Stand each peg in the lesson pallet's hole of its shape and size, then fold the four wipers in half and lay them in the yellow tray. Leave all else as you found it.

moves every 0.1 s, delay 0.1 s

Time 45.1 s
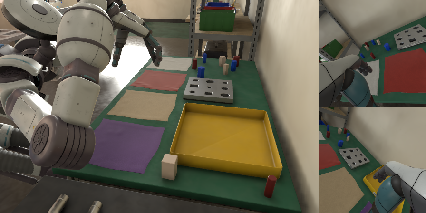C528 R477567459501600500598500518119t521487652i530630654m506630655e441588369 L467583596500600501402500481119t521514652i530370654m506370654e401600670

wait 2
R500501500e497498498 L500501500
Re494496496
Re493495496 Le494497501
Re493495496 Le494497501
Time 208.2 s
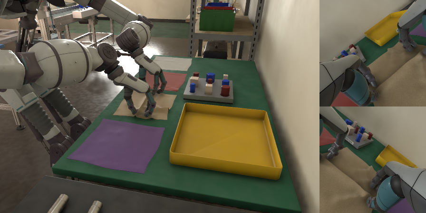C528 R477620468502600499600498491029t521541653i530590656m505591656e378546383 L488621518501600499407502537019t522459653i530430655m504410657e472572643

hold
Ri500499500
Rm500495501
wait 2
Rm500488500
R497507499 L499506502
R497507499m500487499 L499505502
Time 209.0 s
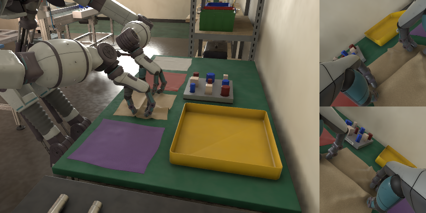C528 R478620468503600499600497491028t521541653i530589656m505588658e378546382 L488621518501600499407502537018t522459653i530431655m504410657e472572643

R497507499m501486498
Rm501485498
Rm501485497
Rm501485497
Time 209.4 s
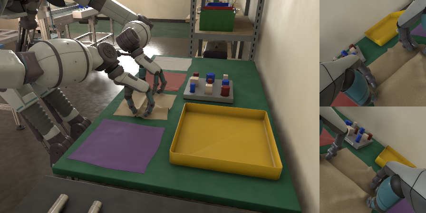C528 R478620468502600499600498491025t521541653i530589656m505583658e378546382 L488621518501600499407501536018t522459653i530431655m504410657e472572643

Rm501485496
hold
hold
hold
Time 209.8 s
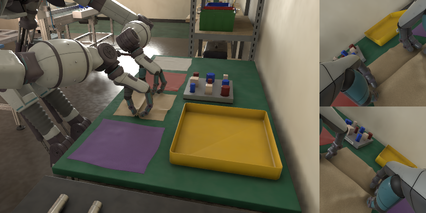C528 R477620468501600499600499491019t521541653i530590656m506571655e378546382 L488621518501600499407501536018t522459653i530431655m504410657e472572643

hold
Lm500503500
Ri500495499 Lt500502501i500501500m502507498
Rt500503500i500492499m500496500 Lt500499501i500505500m502511498
Rt500504500i500496499m500495500 Lt500497501i500506500
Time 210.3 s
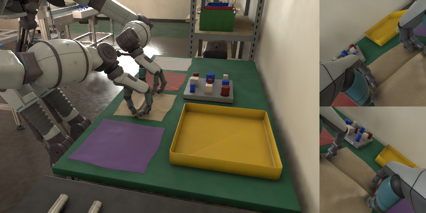C528 R477620468501600499600499490018t521541653i530590655m506568654e377546382 L488621518501600499407501536018t522460653i530432655m505412656e472572643

Lt500495500i500506499m501504498
Rt500505500m500494500 Lt499494500i500505499
Rt500505500m500499500 Lt499494499
Rt500506499 Lt500498499m500501500
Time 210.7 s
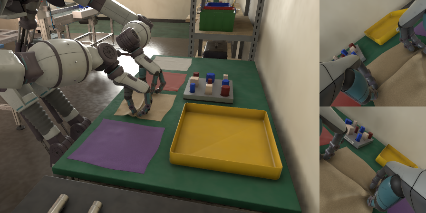C528 R477620468501600499600499490012t521543654i530587655m506565656e378546383 L487621518499600500407500536009t522456654i530436655m506416654e472572643

Rt500507499 Lt501483494i499512495m500507498
R499505499t501511497i500494499m500495498 Lt503469487i498521490m500512496
Rt503524490i499485496m500490495 Lt505461482i498526487m500513495
Rt505536483i499477493m501485493 Lt505467484i498522488
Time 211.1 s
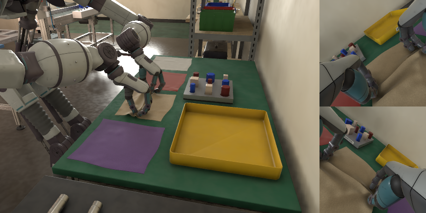C528 R477620468500600499600499490003t522550652i530581653m506566655e378546382 L487621518499600500407499536000t520448651i531441654m506427651e472572643

Rt504533483i500481493m501484492 Li497522489m500504499
Rt503530485i500486495 Lt508471486i497523488
hold
Lt509470486m500503499
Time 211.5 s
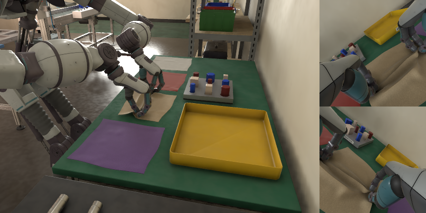C528 R477620468500600499600500490000t523554651i529576652m503564654e378546382 L487621518499600500407500536000t517445650i531442653m506429651e472572643

Rt503530485i500485495m504486494
Lm500504499
L501500500
Rt503531485i500484494m504485493 L501497500
L501493500
L500489500m501506498e505494499
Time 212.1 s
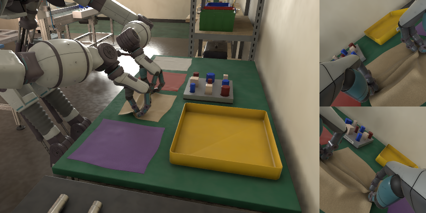C528 R477620468500600499600500490000t523554651i530576652m503563654e378546382 L488621518499600500407500536000t516439648i530445652m505429651e472571643

L500487500t510478489e506492499
Rt503531484i499483494 L500486500
L500489499
L500495499
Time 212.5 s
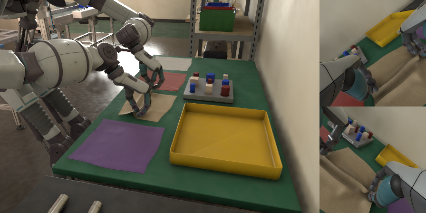C528 R477620468500600499600500490000t523555651i530576653m503563654e378546382 L488615518500600499407500536000t516438648i530445652m506428652e474569643

hold
Li498514491
hold
hold
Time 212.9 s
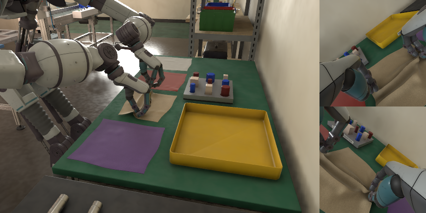C528 R477620468500600499600500490000t523555651i529576653m503563654e378546382 L488614518499600500407500536000t516438648i530446651m506427652e474569643

Lt502519505i499491502m500501502
Lt502523505
Lt502525506i499491502
Lt502526504i500488503
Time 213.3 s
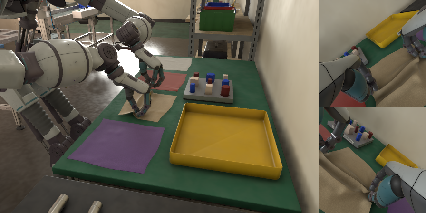C528 R477620468500600499600500490000t523555651i529576653m503563654e378546382 L488614518499600500407500536000t514447649i529443651m506428654e474569643

Lt499524502i501489503
Lt497520500
Lt498513500
Li500499500
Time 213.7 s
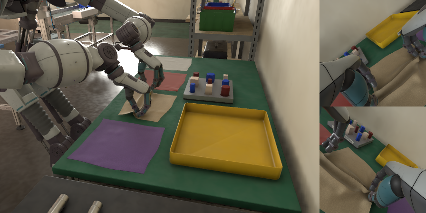C528 R477620468500600499600500490000t523555651i529576653m503563654e378546382 L488614518499600500407500536028t515477653i530429655m506428654e474569643

hold
hold
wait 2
L502501500
L503501499
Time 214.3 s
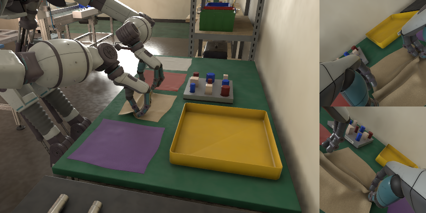C528 R477620468500600499600500490000t523555651i529576653m503563654e378546382 L488614518499600500407500536031t515480653i530429655m506428654e474569643

L505502498
L506502496
L507504496
L507505497
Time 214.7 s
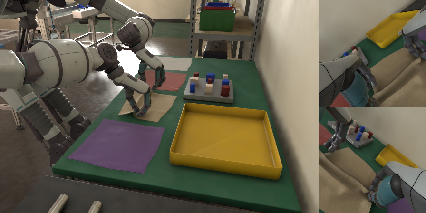C528 R477620468500600499600500490000t523555651i529576653m503563654e378546382 L490615517499600500407499536031t515480653i530429655m506428654e474569642

L505507498
L503508498
L502509499
L501509500500501500500
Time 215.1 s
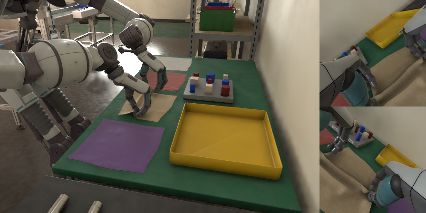C528 R477620468500600499600500490000t523555651i529576653m503563654e378546382 L491618516499600500407499536031t515480653i530429655m506428654e474570641

L500509500
L500508500
L500506500
L501504500e501499500
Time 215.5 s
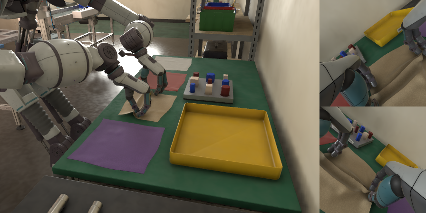C528 R477620468500600499600500490000t523555651i529576653m503563654e378546382 L492621516499600500407499537031t515480653i530429654m506428654e473571642

L500504500e501498500
hold
hold
hold
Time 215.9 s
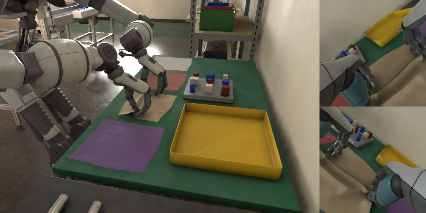C528 R477620468500600499600500490000t523555651i529576653m503563654e378546382 L492621516500600499407500537031t515480653i530430654m506429654e473570642

Lt501484501
Lt504474498
Lt504472496
Lt506468493
hold
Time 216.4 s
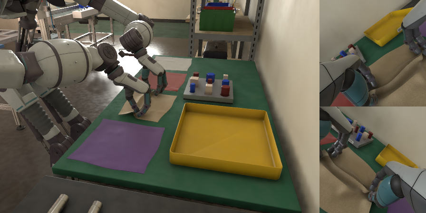C528 R477620468500600499600499490000t523555651i529576653m503563654e378546382 L491621516499600500407500537007t518457651i530429654m506429654e473570642

hold
hold
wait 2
L501501500
L501498500
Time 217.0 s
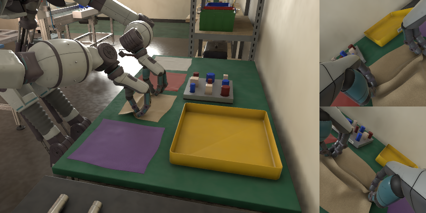C528 R477620468500600499600499490000t523555651i529576653m503563654e378546382 L491621516500600499407500537000t520448649i530429654m506428654e473570642

L501494500
L500489500
L500486500
L500486500
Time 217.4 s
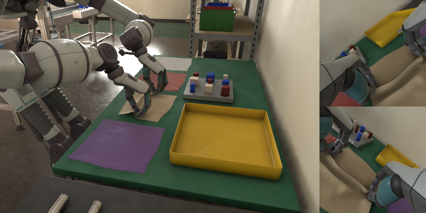C528 R477620468500600499600500490000t523555651i529576653m503563654e378546382 L492618516499600500407500537000t521443648i530428655m506428654e474569641

L500491500
hold
hold
hold
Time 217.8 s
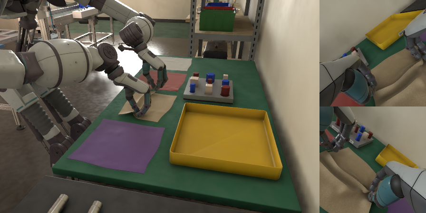C528 R477620468500600499600500490000t523555651i529576653m503563654e378546382 L491615516499600500407499537000t521443648i530428655m506428654e475569641

L500500499t501517506i500495500m500495500
L500500498t501521506i500492500m500492500
L501500498t501522505i500489500m500489500
L501500498501500499500t500516501i500488500m500489500
L500500498t500513500i500488500m500489500
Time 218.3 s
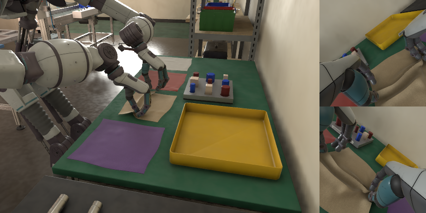C528 R477620468500600499600500490000t523555651i529576653m503563654e378546382 L492615516500600500407500537028t521466653i530418655m506417654e475569640

L500501497t500512500i500489500m500489500
L500502498i500492500m500492500
L500503499
L500505499
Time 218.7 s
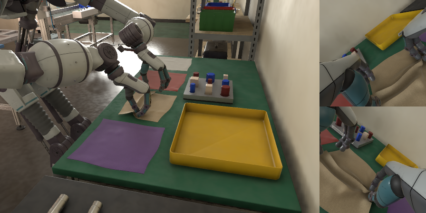C528 R477620468500600499600500490000t523555651i529576653m503563654e378546382 L492615515500600501407500537051t521477653i530406655m506406654e475569639

L500506499
L500506500e500500501
L500506500e500499502
L501508500e499501501
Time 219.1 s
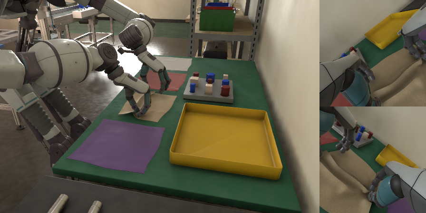C528 R477620468500600499600500490000t523555651i529576653m503563654e378546382 L492617515500600501407500537052t521478653i530406655m506406654e475569639

L500509500
L500508500
L500506500
L501505500
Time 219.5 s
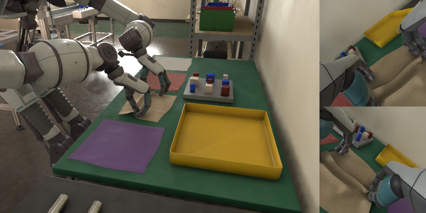C528 R477620468500600499600500490000t523555651i529576653m503563654e378546382 L491621515500600501407500537052t521478653i530406655m506406654e474571640

L501504500
hold
L500503500500500500500
hold
Lm500499501
Lt500497500i500501500m500501501
Lt500493500i500505500m500505500
Lt500490500i500508500m500508500
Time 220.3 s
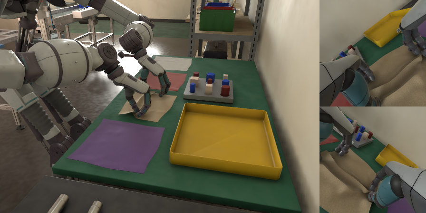C528 R477620468500600499600500490000t523555651i529576653m503563654e378546382 L492621515501600500407500537051t521478653i530407655m506407655e474571640

Lt500488500i500511500m500511500
Lt501491498i500504499m500502499
Lt502475494i500514497m500506498
Lt504462488i499522493m501510496
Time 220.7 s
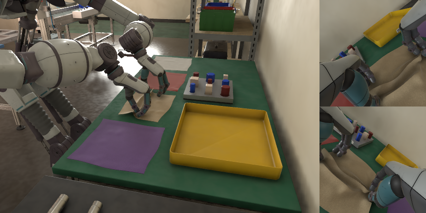C528 R477620468500600499600499490000t523555651i529576653m503563654e378546382 L491621515500600501407500537035t521471653i530415654m506415654e474571640

Lt504465488i499523493m501512497
Li500516495m500509498
Lt501488496i500510497m500505499
Lt500494498i500508498m500502500
